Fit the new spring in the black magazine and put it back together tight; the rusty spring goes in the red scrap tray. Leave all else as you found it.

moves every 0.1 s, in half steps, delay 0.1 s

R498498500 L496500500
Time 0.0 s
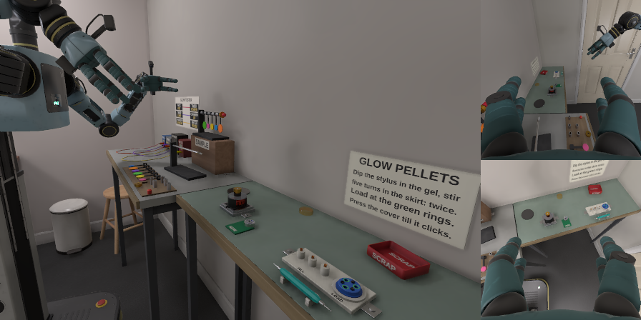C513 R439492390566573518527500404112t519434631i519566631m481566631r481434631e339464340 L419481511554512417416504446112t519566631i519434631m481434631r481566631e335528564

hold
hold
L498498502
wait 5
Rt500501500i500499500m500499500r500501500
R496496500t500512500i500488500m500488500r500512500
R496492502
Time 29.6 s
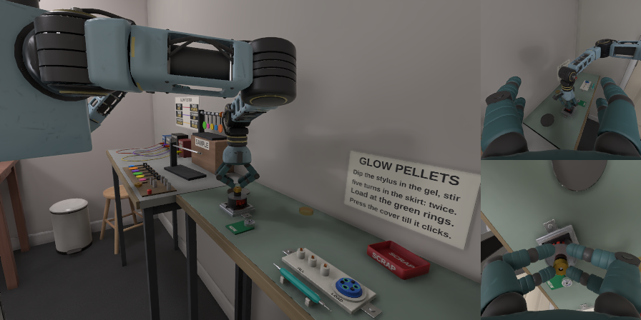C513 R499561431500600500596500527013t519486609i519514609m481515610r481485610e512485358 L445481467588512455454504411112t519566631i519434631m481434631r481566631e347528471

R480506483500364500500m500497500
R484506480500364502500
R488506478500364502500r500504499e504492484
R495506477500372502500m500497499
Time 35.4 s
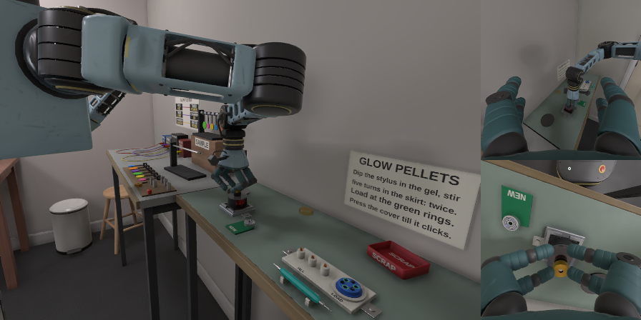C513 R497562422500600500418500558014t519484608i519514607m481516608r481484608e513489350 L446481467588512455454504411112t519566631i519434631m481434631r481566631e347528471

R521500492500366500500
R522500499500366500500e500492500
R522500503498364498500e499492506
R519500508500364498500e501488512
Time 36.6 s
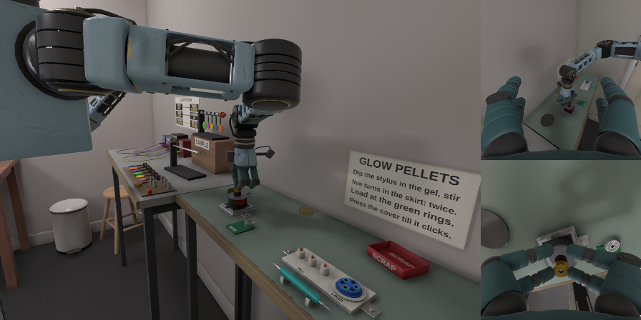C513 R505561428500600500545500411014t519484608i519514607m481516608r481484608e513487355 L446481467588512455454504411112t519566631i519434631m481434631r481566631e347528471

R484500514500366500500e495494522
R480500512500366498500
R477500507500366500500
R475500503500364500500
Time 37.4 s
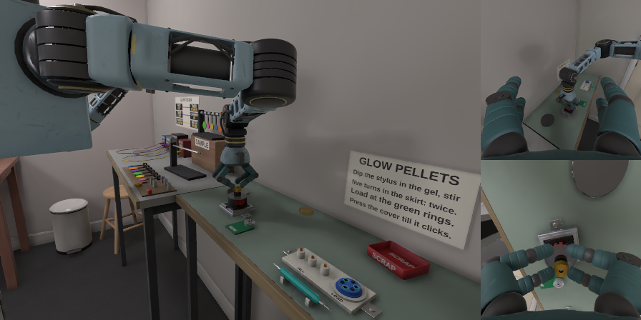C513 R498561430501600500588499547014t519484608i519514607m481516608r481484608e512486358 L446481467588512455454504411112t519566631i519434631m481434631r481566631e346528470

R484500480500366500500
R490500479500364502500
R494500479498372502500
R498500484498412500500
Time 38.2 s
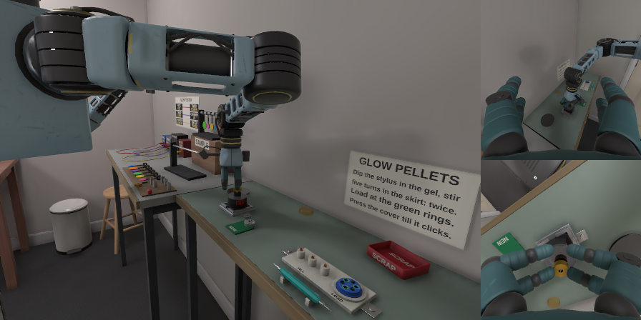C513 R495561426501600500494500600014t519484608i519514607m481515607r481484608e513484354 L445481467588512455454504411112t519566631i519434631m481434631r481566631e347528471

R500500500500504500500
R500500500500510500500t500498500i500502500m500501500r500500499
R500500504500526500500t500495501i500506502m500505501r500496501
R499500506500546500500t500493501i500508502m500507502r500493501
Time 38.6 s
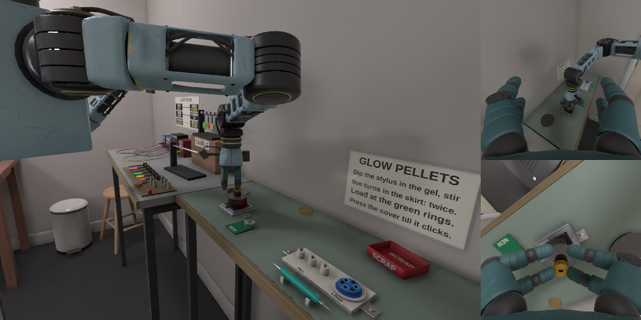C513 R495561426501600500501500600018t519482608i519516607m481516607r481484608e513484355 L445481467588512455454504411112t519566631i519434631m481434631r481566631e347528471

R501500512500580500500i500507502m500507502r500493502
R502500516502610500500r500495501e496502518
R508500519502628500500e496502516
R512500516502634500500r500499500e496502514
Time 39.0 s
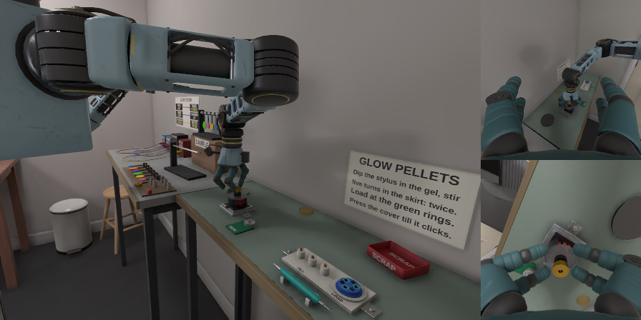C513 R496561429501600500558500581030t519477609i519523609m481523609r481477609e512485357 L446481467588512455454504411112t519566631i519434631m481434631r481566631e347528471

R517500512502636500500e497508512
R519500508502636500500e497506508
R520500502502634500500e500504502 Le502500502
R522500499502634500500
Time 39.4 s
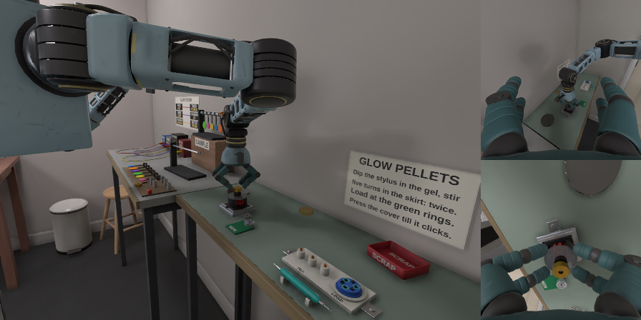C513 R500562431500600500600500510030t519477609i519523609m481523609r481477609e512486358 L446481467588512455454504411112t519566631i519434631m481434631r481566631e346527470

R521500492500634500500
R521498490500636500500
R518500484500636500500
R514500482500636500500
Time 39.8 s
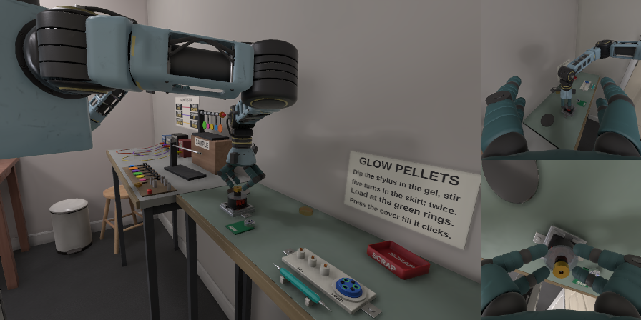C513 R504562430500600500573500431030t519477609i519523609m481523609r481477609e512487356 L446481467588512455454504411112t519566631i519434631m481434631r481566631e346528471

R511500479500636500500
R507500477500636500500e504496482
R501500474500636500500
R495500475500634500500
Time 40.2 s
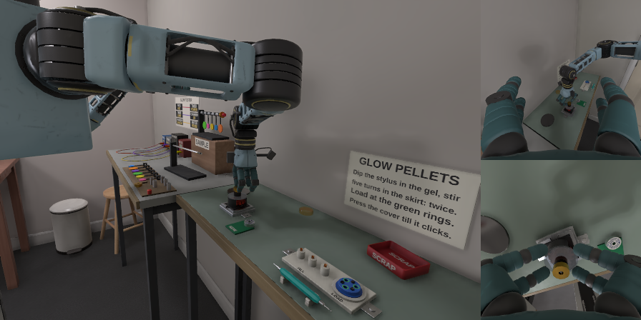C513 R505562426500600500506500400030t519477609i519523609m481523609r481477609e513487353 L446481467588512455454504411112t519566631i519434631m481434631r481566631e347528471

R491500477500634500500
R486500478500636500500
R484500482500636500500
R480500485500636500500
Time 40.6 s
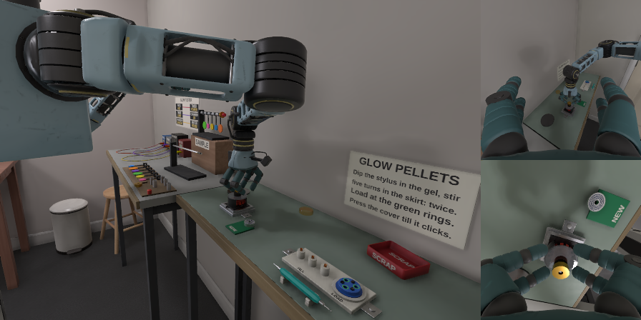C513 R503562422501600501422501437030t519477609i519523609m481523609r481477609e513488348 L446481467588512455454504411112t519566631i519434631m481434631r481566631e347528471

R479500491500636502500e498504500
R476502495500636502500e500500502
R476502499500636500500
R475502503500634500500
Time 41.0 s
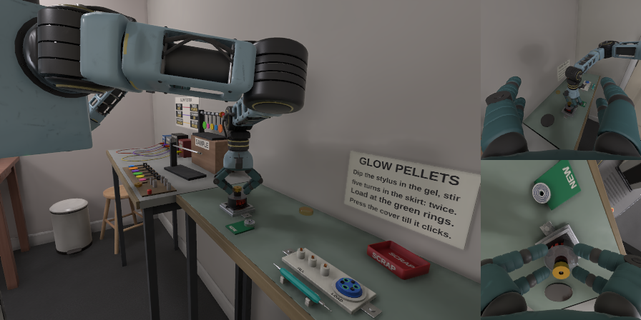C513 R500562421500600500400500507030t519477609i519523609m481523609r481477609e513488348 L446481467588512455454504411112t519566631i519434631m481434631r481566631e346527471

R479498510500634500500
R482500512502628502500
R489500509502588500500
R496500503500544500500
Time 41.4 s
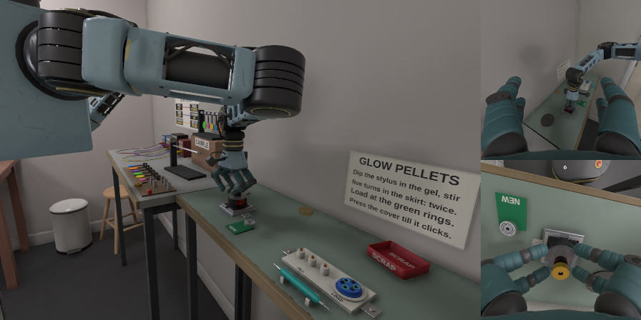C513 R496563423500600500437500577030t519477609i519523609m481523609r481477609e513490350 L446481467588512455454504411112t519566631i519434631m481434631r481566631e347528471

hold
hold
hold
R498500498502496500500t500505501i500495500m500495500r500505500
R498500498502494500500
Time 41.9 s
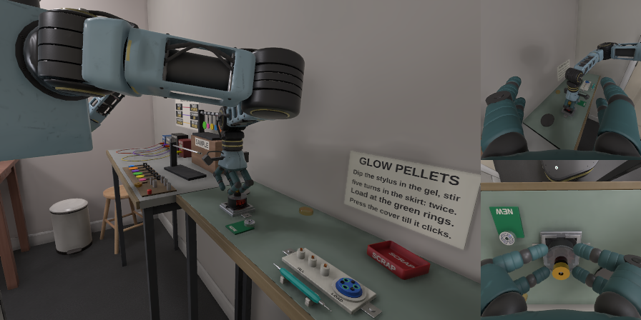C513 R496563424500600500446500584030t519477609i519523609m481523609r481477609e513490351 L446481467588512455454504411112t519566631i519434631m481434631r481566631e347528471

Rt500505500i500495500m500495500r500505500
Rt500502499i500497499m500497499r500503499
Rt500505496i500493495m500492495r500508495
R498500498500496500500t500507495i500489493m500488492r500512492
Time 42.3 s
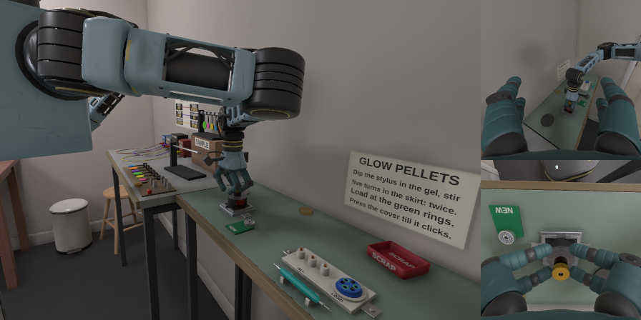C513 R496563423500600501444500583020t519482609i519518609m481518609r481481609e513490350 L446481467588512455454504411112t519566631i519434631m481434631r481566631e347528471

R500498496500478500500t500505496i500492494m500490493r500510493
R503498492500452500500t500497503i500504504m500500501r500501501
R509498489500418500500
R514498486500390500500i500507505e501490494
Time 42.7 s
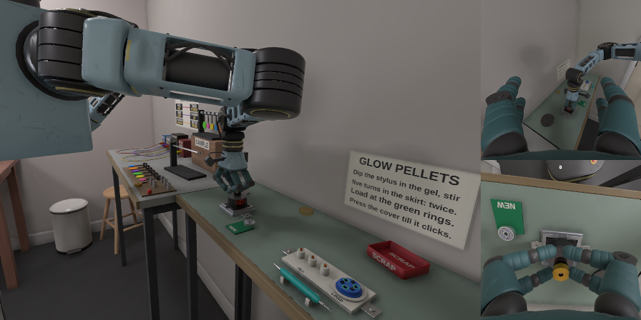C513 R497563423500600501433500575007t519487606i519510604m481517608r481483608e513490350 L446481467588512455454504411112t519566631i519434631m481434631r481566631e347528471

R518500488500374500500e500488496
R519500492500370498500m500498500e500490500
R520500498500368498500e500494500
R520500502500368498500r500503499e500496504
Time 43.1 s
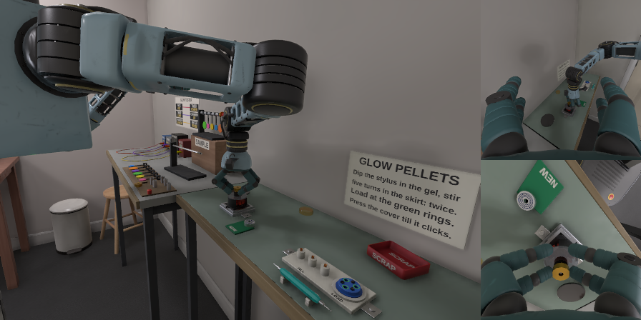C513 R500563421500600501400500501018t519483609i519517609m481518610r481482610e513488348 L446481467588512455454504411112t519566631i519434631m481434631r481566631e346527470

R519500506500368500500m500498499e501492510
R517500510500368498500e500494514
R514498514500368498500m500497499
R512498518500368498500r500503499
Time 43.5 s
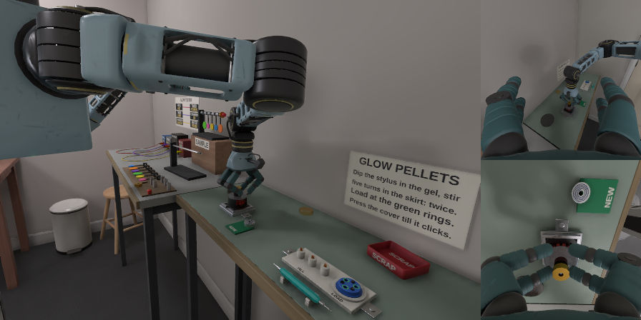C513 R503563422500600501425500434018t519483609i519517609m481518610r481482610e513487349 L446481467588512455454504411112t519566631i519434631m481434631r481566631e347528471

R506500519500368498500
R502500520500368498500m500497498r500504498
R498500520500368498500
R494500519500368500500m500496498
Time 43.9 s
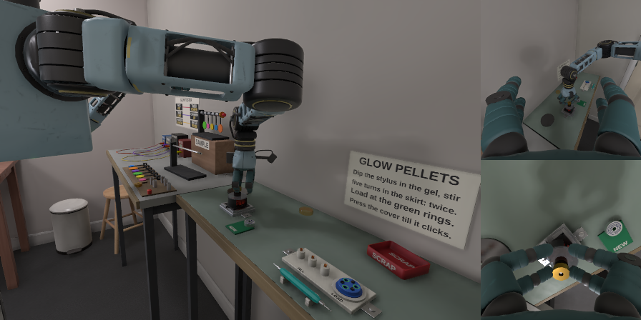C513 R505563426500600500498500400018t519483609i519517609m481518610r481482610e513487352 L446481467588512455454504411112t519566631i519434631m481434631r481566631e347528471

R488498519500368500500e495494526
R484498516500368500500e495490522
R482498512502368498500
R479500508502368500500r500504498
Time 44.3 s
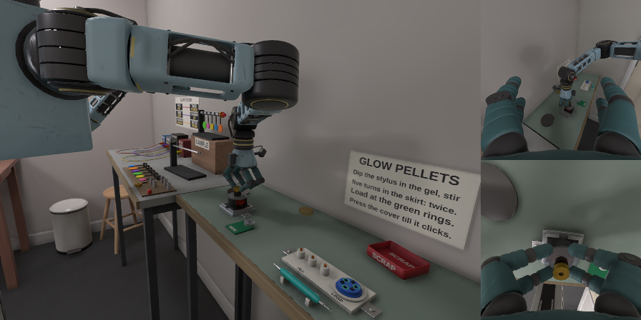C513 R503563430500600500579500439018t519483609i519517609m481518610r481483610e512486357 L446481467588512455454504411112t519566631i519434631m481434631r481566631e346528471

R477500503500368500500
R476500501500368500500m500495497
R478500495500368500500
R481498490500376500500
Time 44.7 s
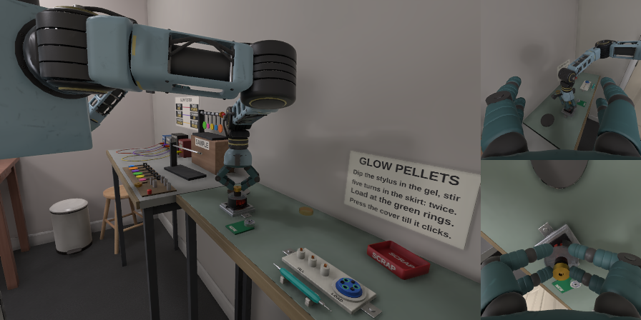C513 R500563431500600500600500507018t519483609i519517609m481518610r481483610e512486358 L446481467588512455454504411112t519566631i519434631m481434631r481566631e346528471

R487498490500414500500
R493498493500458500500m500495497r500505497
R496500498
Rm500494497
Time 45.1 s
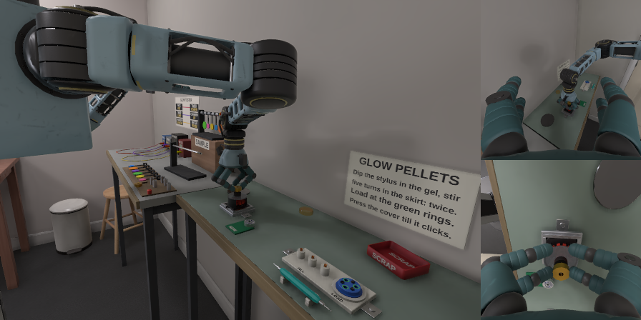C513 R497563430500600500579500561018t519483609i519517609m481518609r481483610e512486358 L446481467588512455454504411112t519566631i519434631m481434631r481566631e346528471

hold
hold
R498496498
R500494498
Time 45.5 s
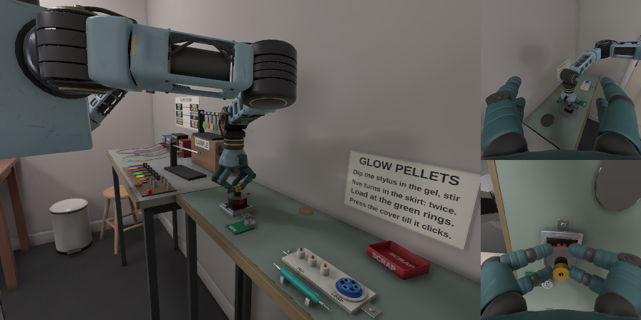C513 R497563430500600500579500562018t519483609i519517609m481517609r481483609e512486358 L446481467588512455454504411112t519566631i519434631m481434631r481566631e346528471

R500490498
R500488498m500494497
R498490498r500506497
hold
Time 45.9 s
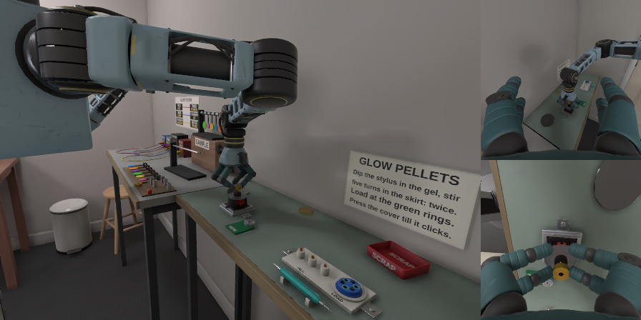C513 R497561430500600500579500561018t519483609i519517609m481517609r481483609e512486357 L446481467588512455454504411112t519566631i519434631m481434631r481566631e346528471

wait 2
Rm500493497
hold
R498492498
R498484498
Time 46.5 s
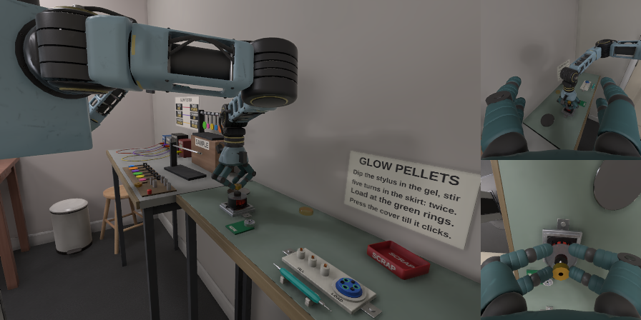C513 R497561430500600500579500561018t519483609i519517609m481517610r481483610e512486357 L446481467588512455454504411112t519566631i519434631m481434631r481566631e346528471

R509474491500506500500
R527470479500516500500m500493496r500507496e507480475
R551476460500532500500
R574486440500546500500
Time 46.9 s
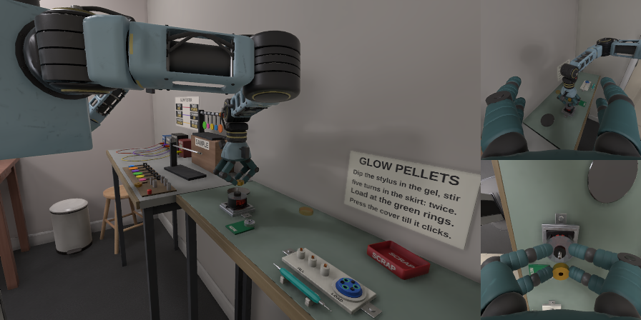C513 R500557428500600500582500557018t519483609i519517609m481517610r481483610e513484355 L445481467588512455454504411112t519566631i519434631m481434631r481566631e347528471

R591496428500556500500
R600502421500560500500
R600504419500562500500m500493495
R600502419500562500500
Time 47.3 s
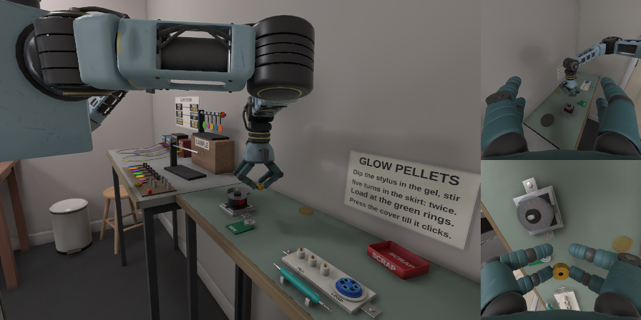C513 R519556413500600501598500520018t519483609i519517609m481517610r481483610e514483338 L446481466588512455454504411112t519566631i519434631m481434631r481566631e347528471

R594512425498558500500r500507495e494500447
R583530433498552500500e494504463
R558556451498538498500e497514488
R532578472r500508495e500520504
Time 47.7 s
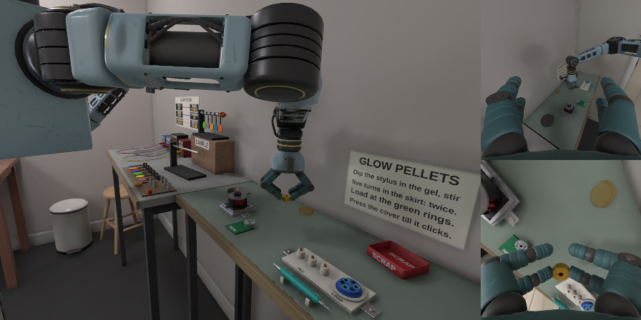C513 R534561401499600500599501487018t519483609i519517609m481517609r481483609e513484330 L446481466588512455454504411112t519566631i519434631m481434631r481566631e346528471

R511582489500508498500
R500574498
R498554500
R496536500
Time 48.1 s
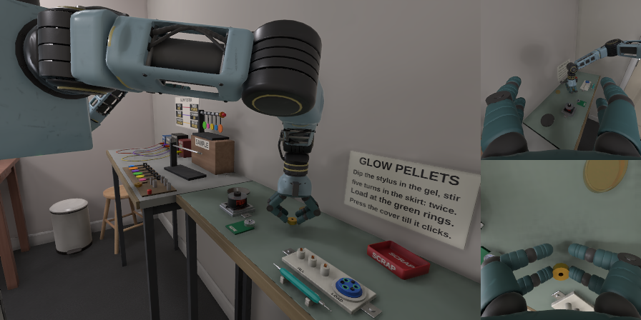C513 R536575400499600500599501483018t519483609i519517609m481517609r481483609e513488333 L446481467588512455454504411112t519566631i519434631m481434631r481566631e346528471

R498518498
R498508500
hold
hold
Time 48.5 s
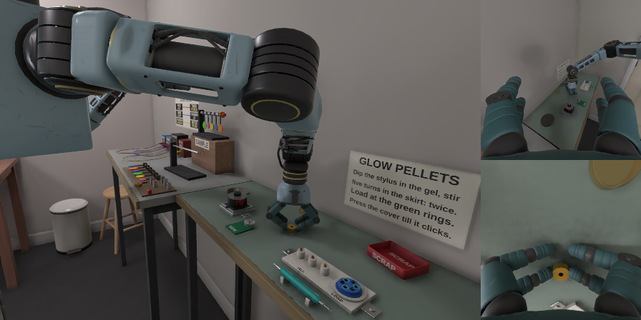C513 R536578399500600500599500483018t519483609i519517609m481517609r481483609e513489334 L446481466588512455454504411112t519566631i519434631m481434631r481566631e346528471

Rr500508496
Rt500499500i500501500m500495495r500507496
Rt500494500i500506500m500500496r500502496
R498496498m500500496r500501497
Rt500496500m500501497r500500497
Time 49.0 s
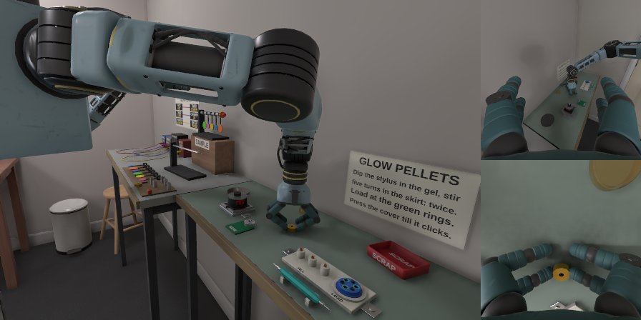C513 R536578400500600500599500484026t519479609i519521609m481519607r481483607e513489334 L446481467588512455454504411112t519566631i519434631m481434631r481566631e346528471

Rr500499499
Rm500501500r500498499
Rm500501501r500498500
R498490500m500502502r500497501
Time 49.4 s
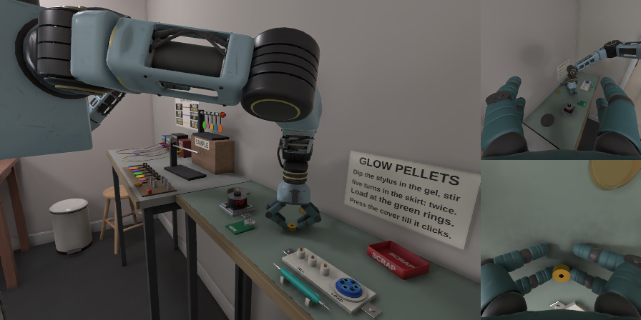C513 R536577399500600500599500483029t519477609i519523609m481520606r481481607e513489334 L446481467588512455454504411112t519566631i519434631m481434631r481566631e346528471

R496480500m500502502r500497502
R496458500m500502502
R498434500
R487414509502508496500m500501501r500499501
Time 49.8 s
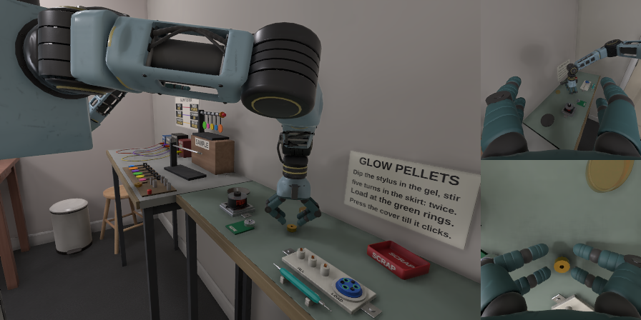C513 R536573400500600501599500484030t519477609i519523609m481522608r481478608e513488333 L446481467588512455454504411112t519566631i519434631m481434631r481566631e346528471

R469404526505522493500
R443420552510542487500
R421450575516558484500
R405476587522570481500e507492545
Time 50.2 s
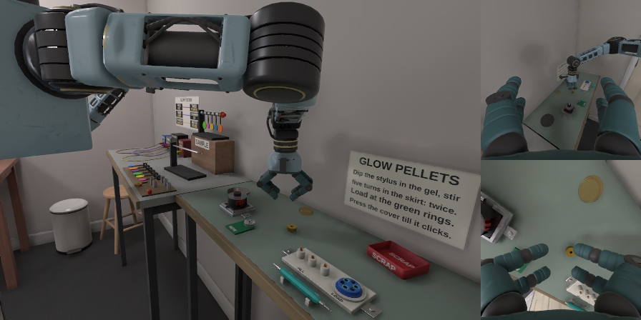C513 R528557408508600505592494462030t519477609i519523609m481522609r481478609e513483331 L446481466588512455454504411112t519566631i519434631m481434631r481566631e347528471

R398488593528574481500e506494565
R399494589532574484500e503502573
R401500583534568488500
R424518561527552491500
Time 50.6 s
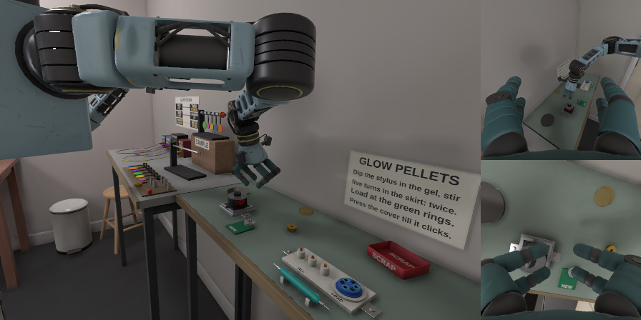C513 R513555423523596514569494428030t519477609i519523609m481522609r481478609e514483340 L446481467588512455454504411112t519566631i519434631m481434631r481566631e347528471

R456542535517530496500
R483550510
R496540500
R498522496
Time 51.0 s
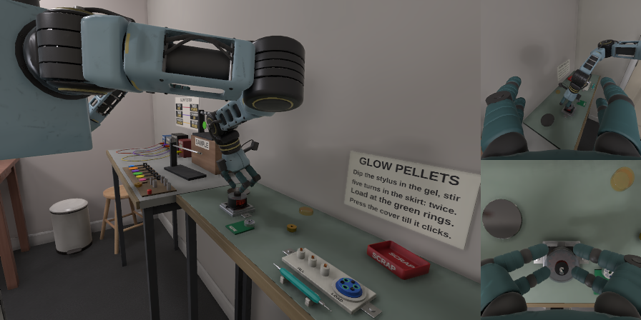C513 R505563429528594518555500416030t519477609i519523609m481522609r481478609e513488350 L446481467588512455454504411112t519566631i519434631m481434631r481566631e347528471

hold
R498502498
hold
hold
hold
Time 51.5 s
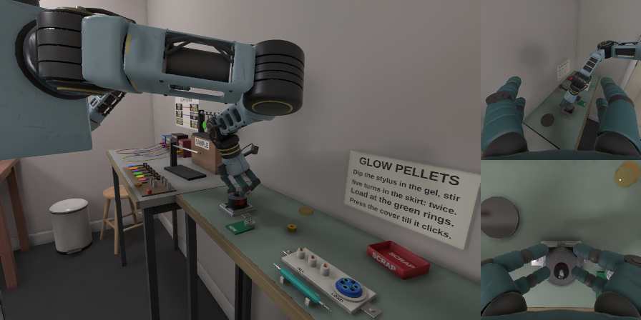C513 R505564429528594519555500417030t519477609i519523609m481522609r481478609e513488350 L446481467588512455454504411112t519566631i519434631m481434631r481566631e347528471

hold
R498500498t500505500i500495500m500495500r500505500
R498502498
Rt500505500i500495500m500495500r500505500
Rt500505500i500495500m500495500r500505500
Rt500505500i500495500m500501500r500500501
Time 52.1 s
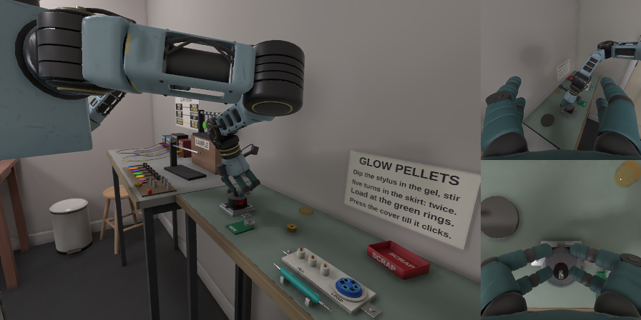C513 R505564429528594519555500417019t519483609i519518609m481518609r481482609e513488350 L446481467588512455454504411112t519566631i519434631m481434631r481566631e347528471

Rt500505500i500495500m500501500r500499500
Rt500505500i500495500
Rt500505500i500495500
Rt500505500i500495500
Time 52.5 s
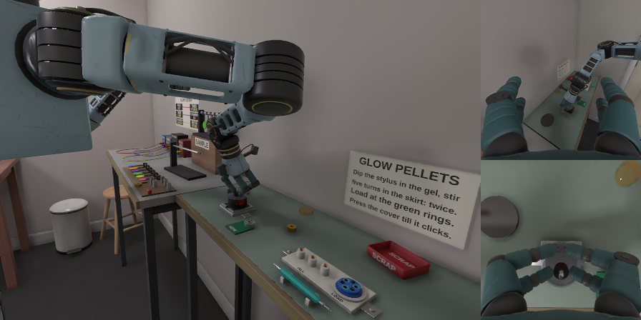C513 R505564429528594519555500417009t519488609i519513609m481518609r481482609e513488350 L446481467588512455454504411112t519566631i519434631m481434631r481566631e347528471

Rt500505500i500495500
Rt500505500i500495500
Rt500501500i500497500
R500496498t500501498i500499498m500497499r500503499
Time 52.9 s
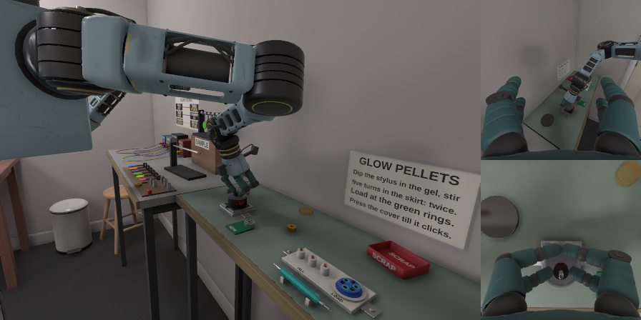C513 R505564429528594519555500417000t519494610i519508609m481518609r481482609e513488350 L446481467588512455454504411112t519566631i519434631m481434631r481566631e347528471

R500492498i500499498
R500488500t500502498i500498498m500496499r500504499
R498482500m500497499r500503499
R498472498
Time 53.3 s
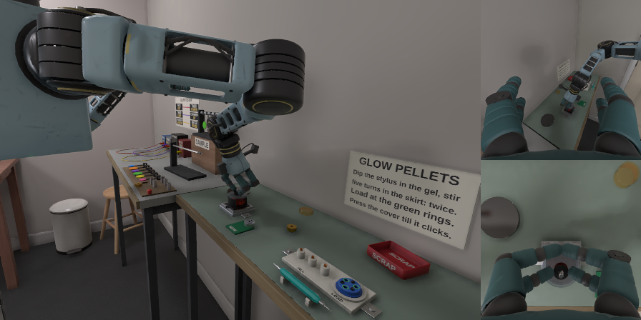C513 R505563429528594519555500417000t519494608i519507608m481517609r481483609e513488350 L446481467588512455454504411112t519566631i519434631m481434631r481566631e347528471

R500460498
R500460498
R498466498
R498480498
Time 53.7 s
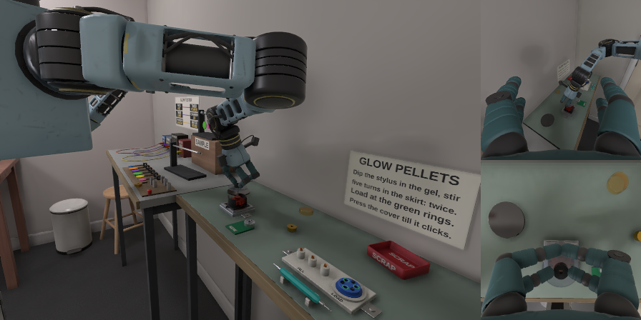C513 R505557429528594519555500417000t519494608i519507608m481517609r481483609e514486349 L446481467588512455454504411112t519566631i519434631m481434631r481566631e347528471

R498490500
hold
hold
R500498498
R502498498
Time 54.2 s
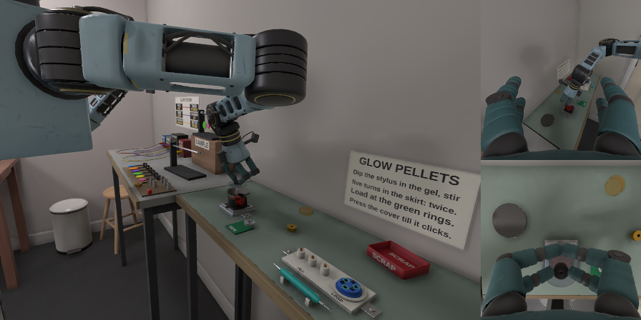C513 R505555429528594519555500417000t519494608i519507608m481517609r481483609e514485349 L446481467588512455454504411112t519566631i519434631m481434631r481566631e347528471

R510498503
R521498509
R546498518
R569500526t500501500
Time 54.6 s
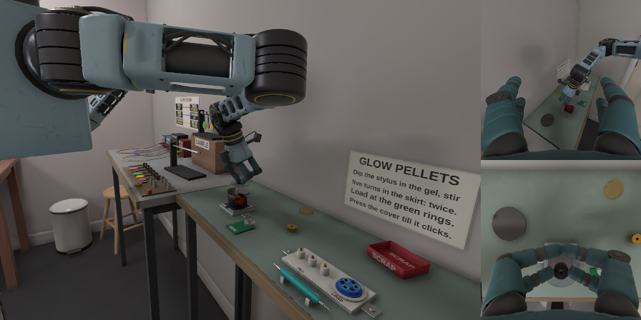C513 R509555431528594519555500417000t519494608i519507608m481517609r481483609e514485349 L445481467588512455454504411112t519566631i519434631m481434631r481566631e347528471

R592506535i500499499
R600518538e495506528
R583546530502502498500t500501499e494516532 Le500498498
R552574518e492526531
